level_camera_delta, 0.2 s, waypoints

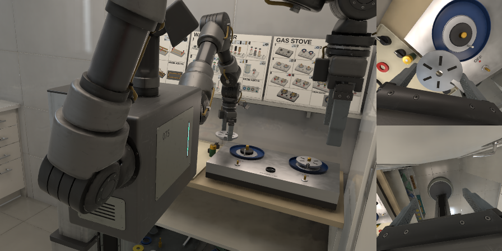R 254 152 510, 0 100 0, -36 0 -93, 110. L 202 466 1372, -1 100 0, 13 0 -99, 101. Base. Camera 631, 2 30 95, 100 -5 0

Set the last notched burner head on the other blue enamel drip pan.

R500500500500500500500 L558497483499513499490 B500500500
